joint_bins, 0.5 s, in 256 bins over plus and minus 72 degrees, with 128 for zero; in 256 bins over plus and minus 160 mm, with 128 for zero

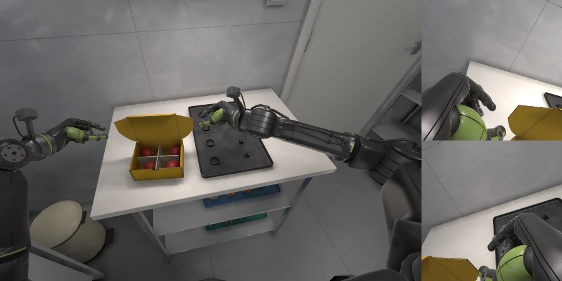R joints 60 50 -70 109 29 -40 117, 580 -104 966, 32 77 -55, 92 -38 -1, 14, tips 15 27 124, 15 68 126, 7 44 74, -10 40 66, -22 39 59. L joints 28 23 2 96 53 -67 42, 597 215 961, 24 -80 -55, -96 -29 1, 14, tips 15 -26 125, 15 -67 125, 6 -44 75, -10 -40 66, -21 -39 60. Torso joints 401. Base. Head -13 46. Camera 102 -18 1371, 67 -16 -72, -23 -97 0

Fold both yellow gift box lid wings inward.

123 126 132 132 117 118 138 38 128 128 128 128 128 128 128 128 128 128 128 128 128 128 128 138 128 125 114 136 127 117 37 128 128 128 128 128 128 128 128 128 128 128 128 128 128 128 128 128 128 128 128 128
